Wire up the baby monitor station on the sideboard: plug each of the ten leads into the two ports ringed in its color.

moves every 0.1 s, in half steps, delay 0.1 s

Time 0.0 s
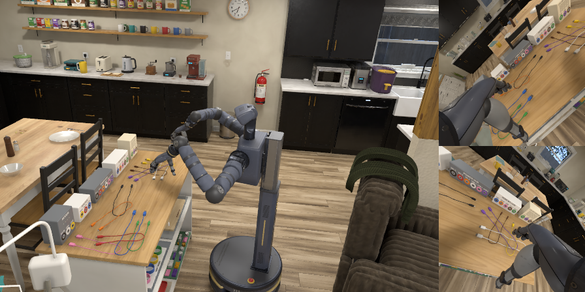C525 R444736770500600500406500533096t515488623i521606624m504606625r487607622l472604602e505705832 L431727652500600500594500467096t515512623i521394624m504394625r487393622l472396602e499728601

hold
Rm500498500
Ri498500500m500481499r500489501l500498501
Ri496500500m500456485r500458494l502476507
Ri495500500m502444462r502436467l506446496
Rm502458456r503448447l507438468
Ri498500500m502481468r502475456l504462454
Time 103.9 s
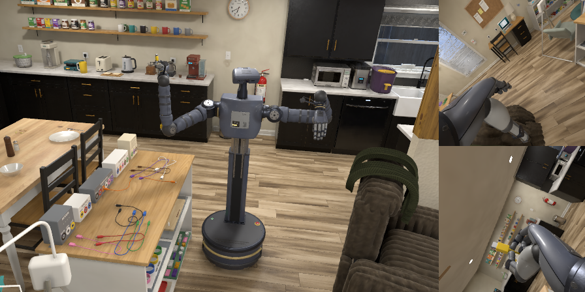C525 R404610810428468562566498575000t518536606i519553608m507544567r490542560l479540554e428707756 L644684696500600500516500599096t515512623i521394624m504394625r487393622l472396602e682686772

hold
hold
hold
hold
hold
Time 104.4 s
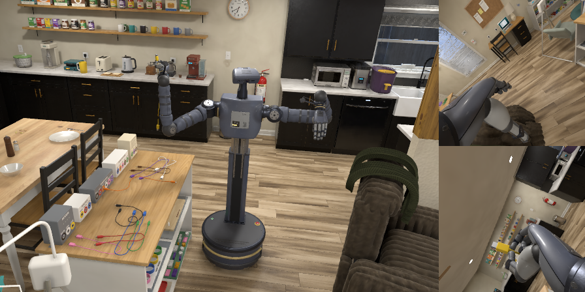C525 R404610810428468562566498575000t518536606i519553608m507544567r490542560l479540554e428707756 L644684696500600500516500599096t515512623i521394624m504394625r487393622l472396602e682686772

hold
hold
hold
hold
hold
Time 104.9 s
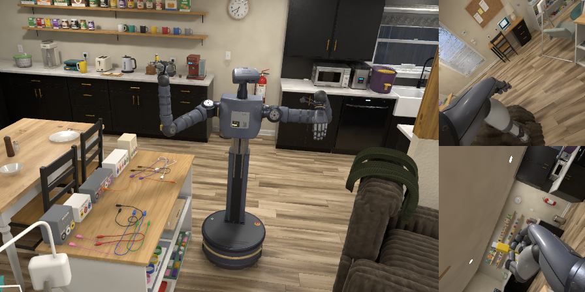C525 R404610810428468562566498575000t518536606i519553608m507544567r490542560l479540554e428707756 L644684696500600500516500599096t515512623i521394624m504394625r487393622l472396602e682686772

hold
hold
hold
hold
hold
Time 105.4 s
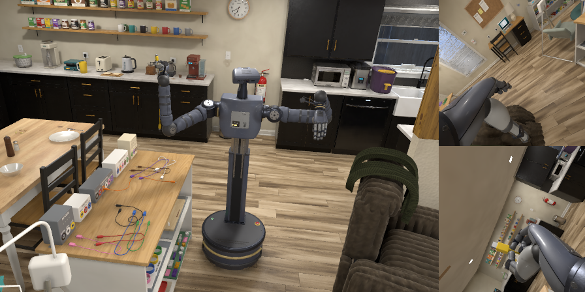C525 R404610810428468562566498575000t518536606i519553608m507544567r490542560l479540554e428707756 L644684696500600500516500599096t515512623i521394624m504394625r487393622l472396602e682686772

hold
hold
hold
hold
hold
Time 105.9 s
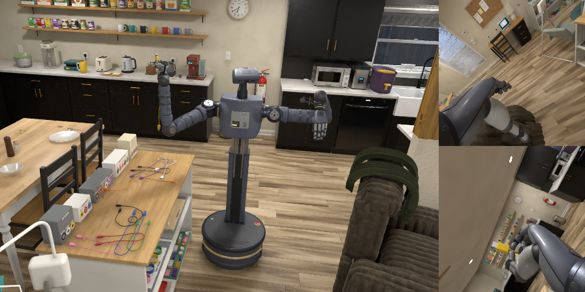C525 R404610810428468562566498575000t518536606i519553608m507544567r490542560l479540554e428707756 L644684696500600500516500599096t515512623i521394624m504394625r487393622l472396602e682686772

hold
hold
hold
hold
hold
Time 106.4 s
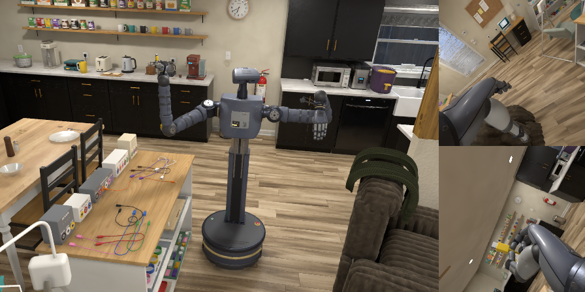C525 R404610810428468562566498575000t518536606i519553608m507544567r490542560l479540554e428707756 L644684696500600500516500599096t515512623i521394624m504394625r487393622l472396602e682686772

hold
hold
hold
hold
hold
